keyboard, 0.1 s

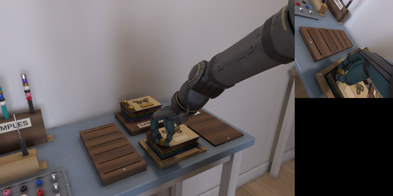R 35 341 495, 1 100 -1, -73 1 68, 10, tips 13 28 104, 20 51 105, 5 50 105. Base. Camera 399, -1 40 92, 100 2 0

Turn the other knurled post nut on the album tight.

> e6 x10 thumb 0 -2 1 index 0 1 0
